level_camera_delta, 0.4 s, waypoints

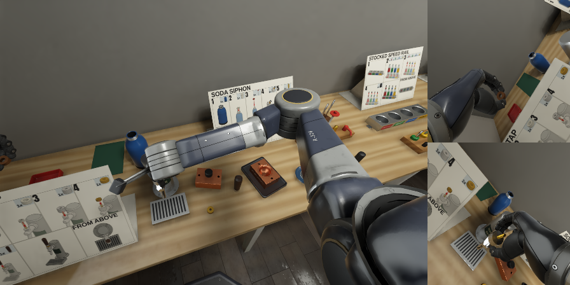R -173 513 303, 1 100 0, -60 1 80, 41, tips 15 19 124, 23 75 125, 7 75 125, -10 40 65, -21 39 59. L -482 348 252, -21 94 27, -11 25 -96, 14, tips 15 -31 124, 24 -60 125, 7 -60 125, -10 -43 56, -22 -42 51. Base. Head -17 49. Camera 726, 0 75 66, 100 0 0

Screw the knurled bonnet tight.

R500500500499421500501t501501500i500500500m500500500r500500501l500500500 L500500500500501500486t500490498i499506498m500505497r501501501l501501501 B500500499 E501500
